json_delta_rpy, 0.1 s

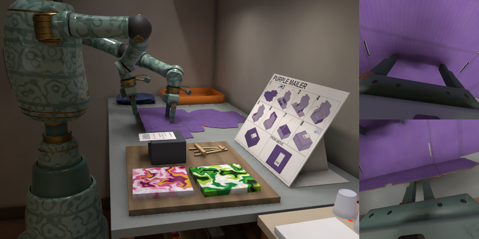R 354 -66 891, 19 1 -98, 2 -100 0, 18. L 522 9 836, -14 0 -99, 1 -100 0, 110. Base. Camera 265 -1494 1237, 19 95 -26, 98 -20 1

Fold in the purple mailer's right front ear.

{"right": {"position": {"x": -6.2, "y": -5.8, "z": -0.1}, "rotation": {"roll": -0.2, "pitch": 1.0, "yaw": 0.0}}, "left": {"position": {"x": -0.3, "y": 0.0, "z": -3.0}}}
